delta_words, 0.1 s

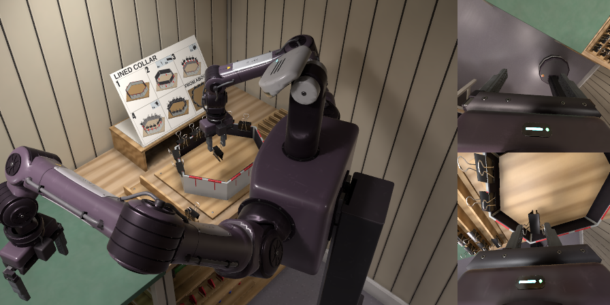R -44 1130 1308, 0 100 -1, 85 1 53, 44. L -385 846 578, 0 100 0, 41 0 91, 110. Base. Camera 1313, 0 67 75, 100 0 0

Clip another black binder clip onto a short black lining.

R right 39 down 2 away 49 tipaway 3 cw 4 tipright 5 close 21 L right 0 tipaway 0 B500500500
